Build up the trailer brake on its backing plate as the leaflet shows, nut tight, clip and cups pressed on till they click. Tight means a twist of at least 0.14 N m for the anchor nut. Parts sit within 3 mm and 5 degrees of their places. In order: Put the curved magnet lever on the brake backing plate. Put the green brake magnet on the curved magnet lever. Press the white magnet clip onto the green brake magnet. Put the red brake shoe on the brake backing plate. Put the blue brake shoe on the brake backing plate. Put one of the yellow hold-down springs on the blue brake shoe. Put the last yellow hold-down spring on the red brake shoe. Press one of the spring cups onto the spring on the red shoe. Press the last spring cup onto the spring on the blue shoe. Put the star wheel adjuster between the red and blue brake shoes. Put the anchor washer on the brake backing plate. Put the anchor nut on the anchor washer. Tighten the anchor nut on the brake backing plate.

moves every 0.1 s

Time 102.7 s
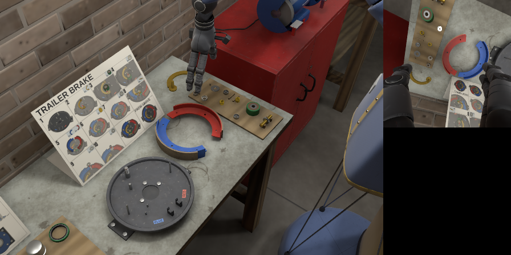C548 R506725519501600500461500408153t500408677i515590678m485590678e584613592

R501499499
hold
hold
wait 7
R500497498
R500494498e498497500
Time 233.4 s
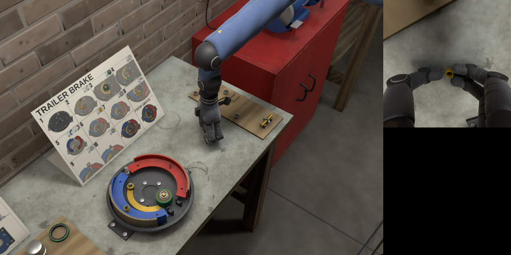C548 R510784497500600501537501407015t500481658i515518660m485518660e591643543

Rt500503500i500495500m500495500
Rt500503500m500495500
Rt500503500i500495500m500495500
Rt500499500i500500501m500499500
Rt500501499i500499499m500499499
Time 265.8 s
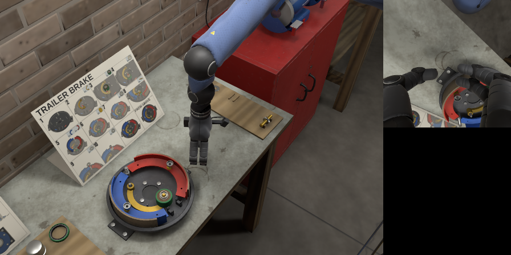C548 R505759459499600497482497402037t500470659i515529661m485529660e574632530

R548501538501548499500e546505539
R547501537500547499500e546509535
R549502539500548498500e551510535
R549500540500547498500e551507531
R550502541501546498500e554506530
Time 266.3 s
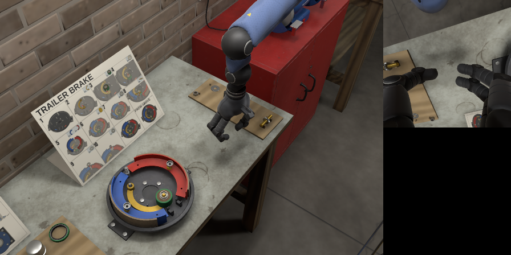C548 R531761482498600499411498455037t500470659i515529661m485529660e601635550

R550501540501544499500e556506527
R550500540500540499500e560505525
R548501539500535498500e559502522
R547503539500532498500e558501518
R541505533500525499500
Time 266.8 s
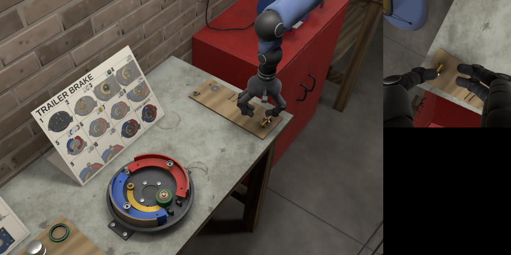C548 R558762504500600500403500523037t500470659i515529661m485529660e634636563

R530509524500516499500
R518509513500509499500
R508505504
R502500500501501500500
hold
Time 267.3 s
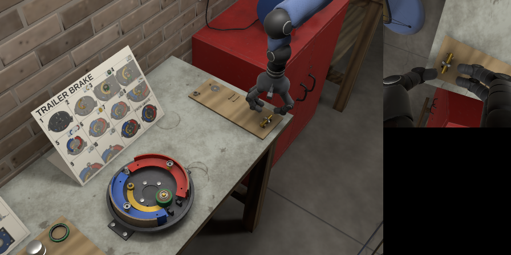C548 R565766510500600500406500535037t500470659i515529661m485529660e646638566

hold
hold
hold
R500498498
hold
hold
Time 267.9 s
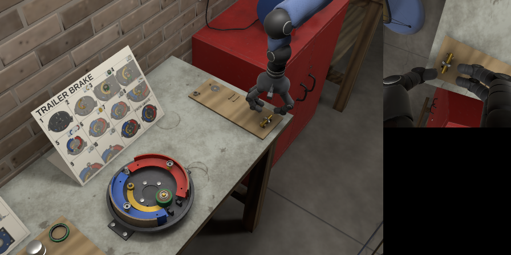C548 R565766509500600501406500535037t500470659i515529661m485529660e646638566

hold
Rt500507503i500495502m500495502
Ri500500503
Rt500508503m500495502
Rt500507500i500504503m500495502
Rt500505500i500504503m500495502
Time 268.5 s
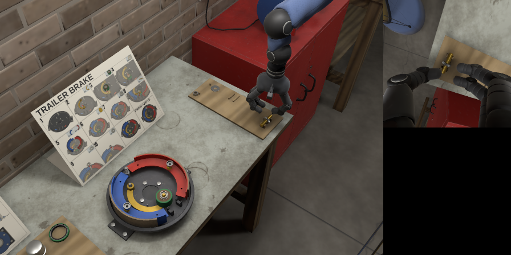C548 R565765509500600501406500535027t500477662i515529663m485524663e646638566

Rm500495502
Rt500501501i500503503m500495502
Ri500503503m500495502
Rt500500501i500503502m500497502
Rt500500501i500504502m500500502
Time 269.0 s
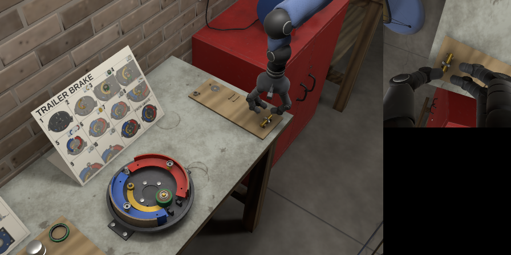C548 R565765509500600501406500535023t500481663i515534668m485517666e646638566

Rt500500501i500504502m500502503
Rt500500501i500503502m500503503
R500499498i500503502m500503503
R500505496i500503503m500503503
R500512493499499501500i500503502
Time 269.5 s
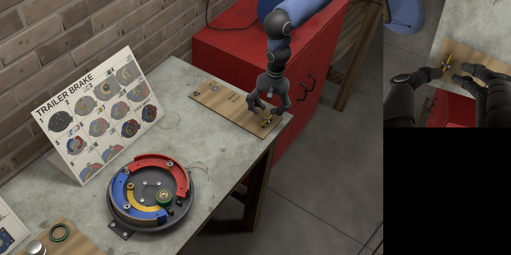C548 R565767509500600501406500535027t500481664i515540672m485521671e645638566

R500517494i500503502m500503502
R500518496t500499502i500504502m500503503
R500516497t500496505
R501512498t500496506i500504502m500503503e497503499
R501505499t500496506i500504502m500503503e500500500
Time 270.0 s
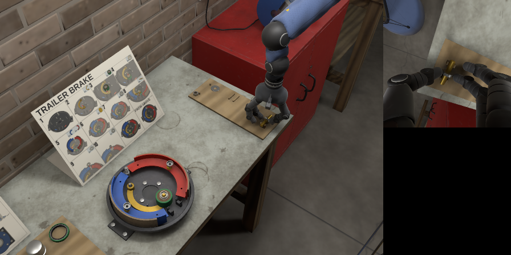C548 R565776507500600500406500534035t500477669i515545675m485525675e642642565

R501500499t500495505m500504503
Rt500494504i500504501m500504502
Rt500493504i500504502
Rt500505503m500494502
Ri500503501m500494501
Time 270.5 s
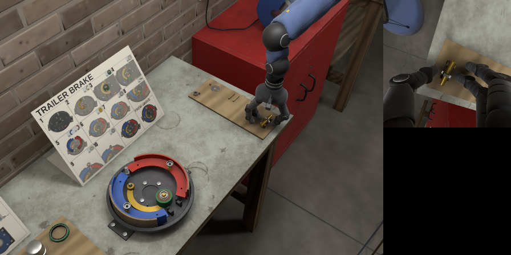C548 R565777507500600500406500534047t500471676i515551677m485529678e642642565

Rt500509501m500493501
Rt500505500m500493499
hold
Rt500504499m500494499
Rt500505498m500491498
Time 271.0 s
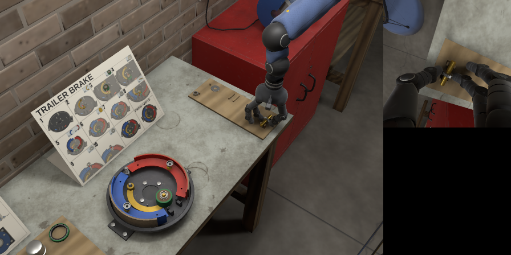C548 R565777507500600500406500534036t500479677i515552678m485522679e642642565

Rt500506498m500490498
Rt500507497m500489497
Rt500507497m500488496
Rt500508497
hold
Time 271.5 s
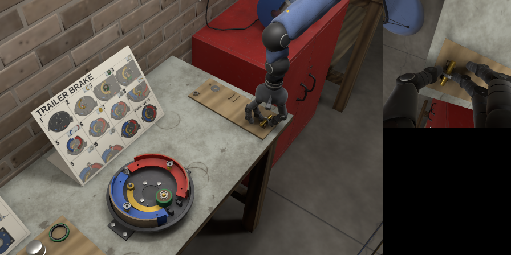C548 R565777507500600500406500534035t500479676i515552678m485521679e642642565

hold
R495486493501495500500
R489474485501487501500
R480475473502472503500
R474483466502458504500e471496493
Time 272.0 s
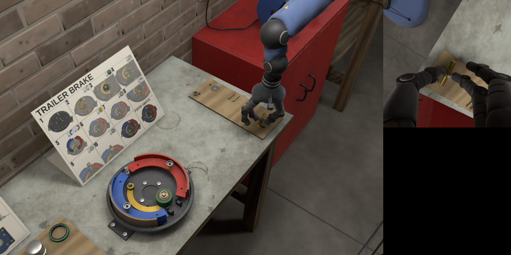C548 R558768499496600501400496503035t500480676i515552678m485521679e637640564

R472489465502451505500e471496492
R475492468501451506500e479497493
R478493472500452506500e487498496
R480493476499454506500e493499498
R482494477497455505500e493500497
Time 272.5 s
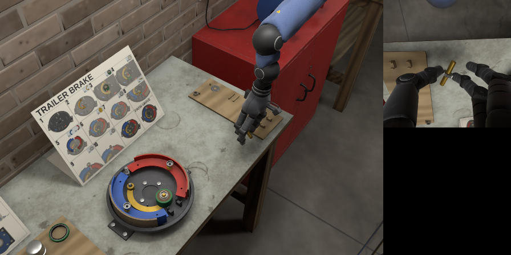C548 R545765485489599495432488428035t500480676i515552678m485521679e625638560

R482494477496455504500e491498497
R482495478496456504500e488496496
R481495479495455504500e484496494
R482495480495455502500e476496490
R482495479495453501500e468495486
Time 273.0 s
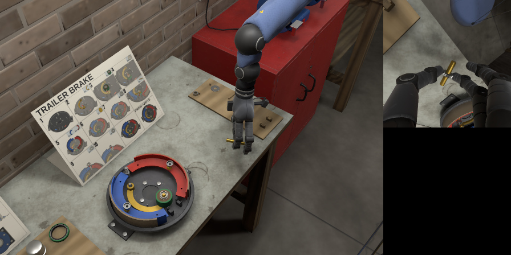C548 R534763472497597476521477405035t500480676i515552678m485521679e614636556

R481495479494453501500e459492481
R481495478494452500500e450490475
R481494478495452499500e444487466
R482496478496454497500e438488459
R483494480497459497500e442485457
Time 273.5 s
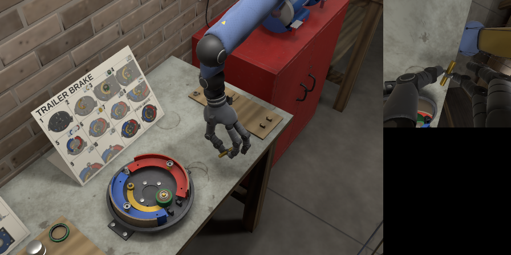C548 R524761460524594475586467460035t500480676i515552678m485521679e586629540

R491497487498475498500e465493471
Re490498491
hold
hold
hold
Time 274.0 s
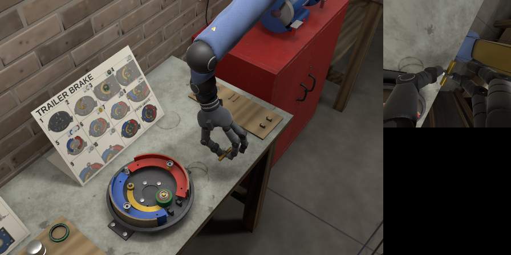C548 R523761459528593477590466472035t500480676i515552678m485521679e577626533

R499499498501499500500
R496498494500490499500e487505488
R490497486499475498500e467500469
R486497481499465497500e451488448
R484496479500462496500
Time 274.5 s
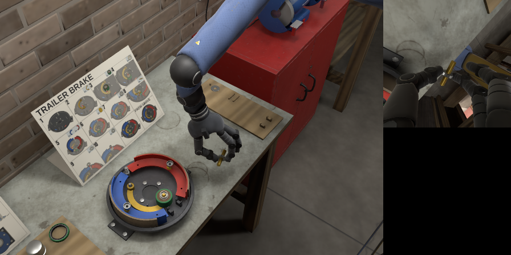C548 R518760454539592489592462510035t500480676i515552678m485521679e564625520

R486495479500462496500
R488496480500462496500
R488495482502463496500
R487496481502463496500
R487496479503462496500
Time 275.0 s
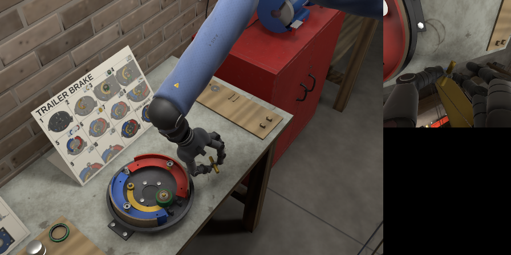C548 R510759445543588520559456567035t500480676i515552678m485521679e543616485

R487496478504460496500e475485427
R485495476504458497500e480484428
R484495474505454497500e485484429
R484494473506451498500e490481431
R483495472506450499500e494486442
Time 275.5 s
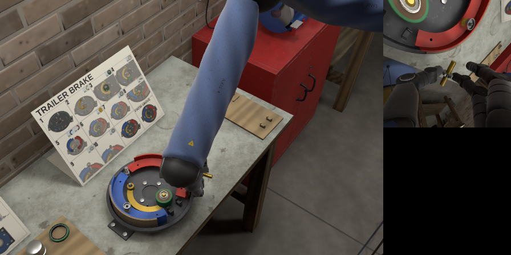C548 R501757434520583552494448585035t500480676i515552678m485521679e533606447

R482494471506450500500e498486453
R481495471506450501500e499493470
R479496470506450502500e500495482
R478502469505452503500e499503496
R477506469504455504500e498514515
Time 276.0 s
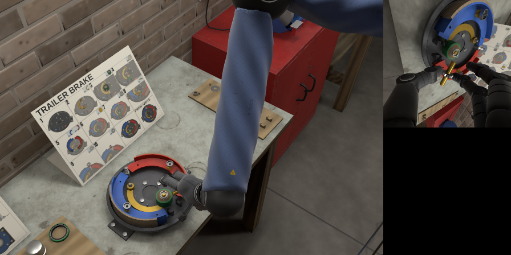C548 R486756416461576552427440533035t500480676i515552678m485521679e533602432

R484513478502468504500e497526527
R492518488500482503500e497531526
R498513495500492502500e498522516
hold
R501499498499499501500
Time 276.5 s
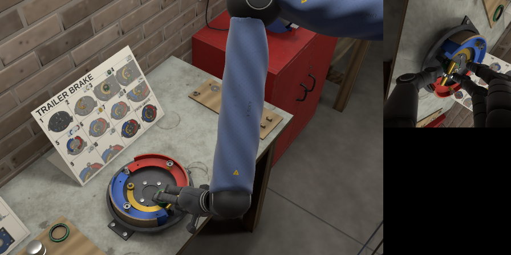C548 R482762411447574542423438513035t500480676i515552678m485521679e531612440

hold
hold
hold
hold
R501499499
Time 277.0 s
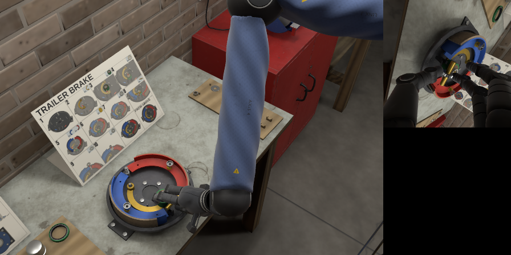C548 R482762411447574542423438513035t500480676i515552678m485521679e532612441

R501499499
R501499499
R501499499
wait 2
R501499499500501500500
R501500499500502500500
R501500499500503500500
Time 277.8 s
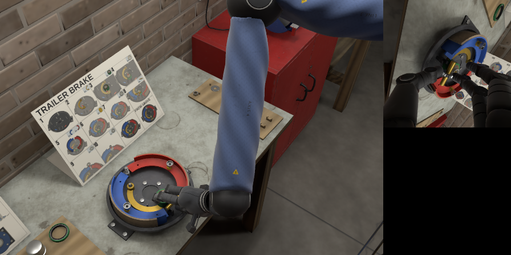C548 R482763411448574542423438515035t500480676i515552678m485521679e531612441

R500500499500504500500
R500501499500503500500
R501503499
R501504499
R501504499
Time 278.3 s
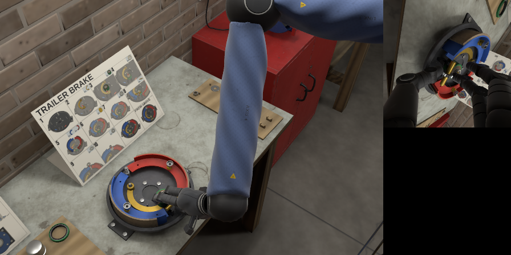C548 R482764411450574544424438518035t500480676i515552678m485521679e531615440

R501504499
R501503499
R501502499
R501501499
R501501499
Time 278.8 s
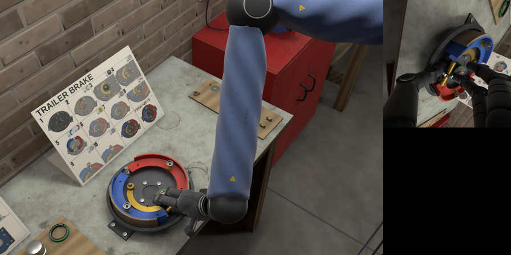C548 R482766411450574544424438518035t500480676i515552678m485521679e531616439

R501498499t500501500m500496498
R500498499m500493497
Rt500501501m500491497
Rt500503500m500490496
Rt500506499m500488496
